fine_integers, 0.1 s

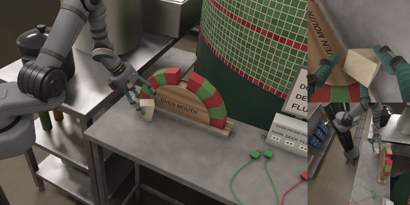R 595 117 79, 53 -18 -83, -66 -69 -28, 80. Base. Camera 243 -755 819, 32 72 -62, 92 -38 3
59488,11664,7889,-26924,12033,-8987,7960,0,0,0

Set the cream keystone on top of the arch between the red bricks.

60256,11471,6692,-26918,12017,-8985,4688,9,-10,-1
